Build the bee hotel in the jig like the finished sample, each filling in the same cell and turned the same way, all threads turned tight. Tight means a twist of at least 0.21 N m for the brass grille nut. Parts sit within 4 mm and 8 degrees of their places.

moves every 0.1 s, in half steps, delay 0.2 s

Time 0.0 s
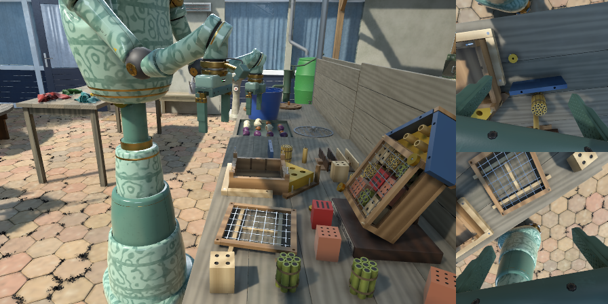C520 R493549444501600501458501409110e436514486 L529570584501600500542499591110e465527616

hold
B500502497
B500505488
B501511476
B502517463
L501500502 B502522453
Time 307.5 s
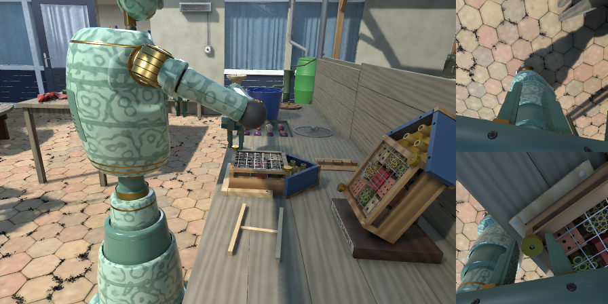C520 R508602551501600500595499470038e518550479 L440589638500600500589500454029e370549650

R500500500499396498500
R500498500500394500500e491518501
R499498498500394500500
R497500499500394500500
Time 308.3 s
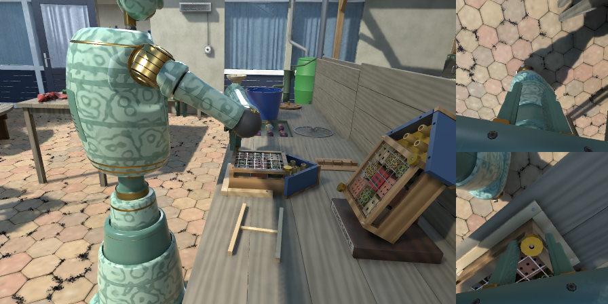C520 R508602551501600501531499595038e514557479 L440589638500600500589500454029e370549650

R499500498500396500500
R500500500500396500500
R500498500500394500500e489514505
R498498501500394500500
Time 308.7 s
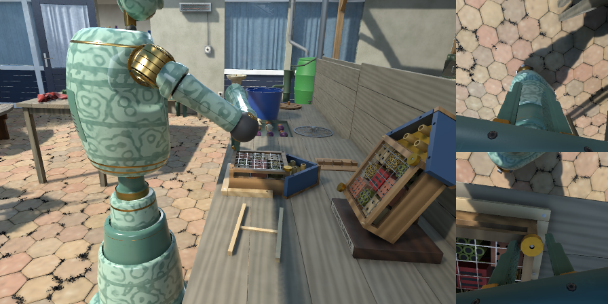C520 R508602551500600501455499589038e512560479 L440589638500600500589500454029e370549650

R497500499500394500500
R499500498500394500500e486518504
R499500498500394500500
R500500500500394500500
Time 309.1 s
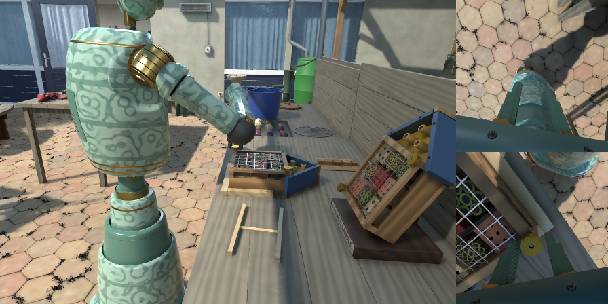C520 R508602551499600500405499530038e509563480 L440589638500600500589500454029e370549650

R500500500500396500500e484518508
R500498500500396500500
R499498498500418500500
R500500500500460500500
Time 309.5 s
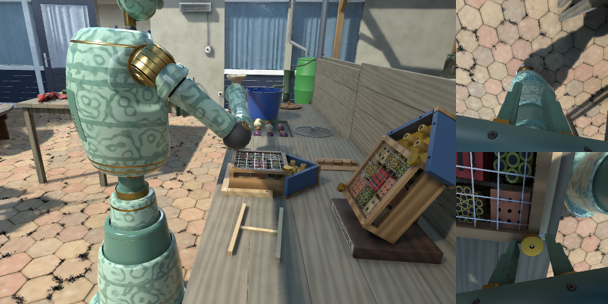C520 R508602551499600500411499454038e506567481 L440589638500600500589500454029e370549650

R500500500
hold
R499498498499500498500
hold
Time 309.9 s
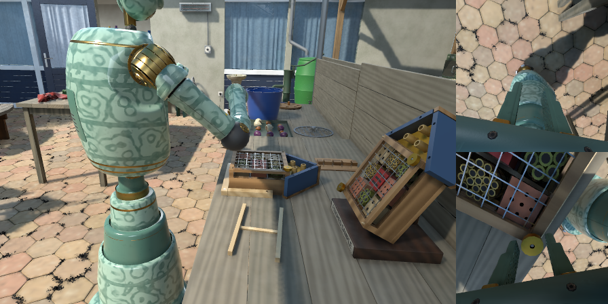C520 R508602551499600500420500439038e506568482 L440589638500600500589500454029e370549650

hold
R500500500500500500485
hold
hold
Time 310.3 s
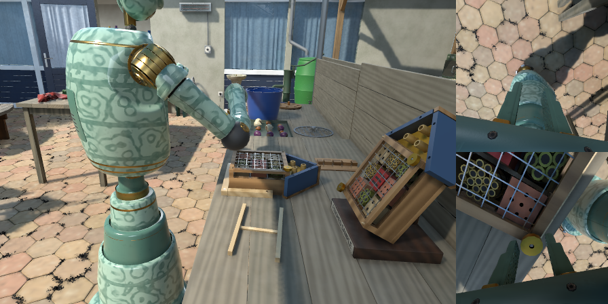C520 R508602551500600500421500439029e506567482 L440589638500600500589500454029e370549650

hold
R500500500500524500500
R500500500500566500490e505494497
R500500500502594499500
R500500500502604499500
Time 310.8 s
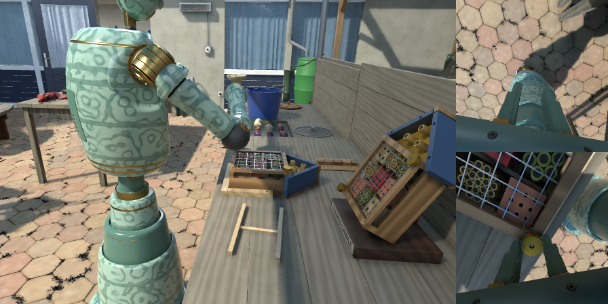C520 R508602551500600500409500458028e507567481 L440589638500600500589500454029e370549650

R500500500501606497500e514484496
R500500500499606498500
R500500500499606498500
R500500500499606498500e512484497
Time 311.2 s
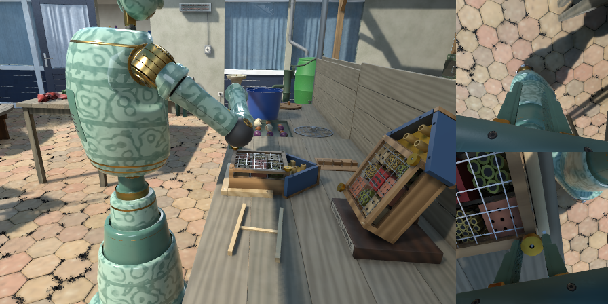C520 R508602551500600500403500525028e510563480 L440589638500600500589500454029e370549650

R500500500499606498500
R500500500499606498500
R500500500499606498500e512484499
R500500500499604498500
